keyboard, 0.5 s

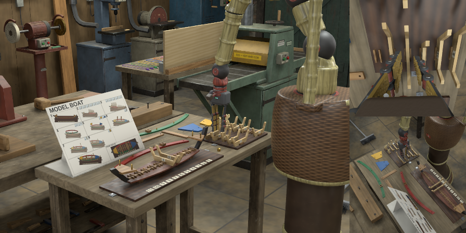R 211 769 2332, 0 100 -1, 77 0 -63, 26. Camera 828, 0 29 96, 100 0 0

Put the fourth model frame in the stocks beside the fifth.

> d1 f4
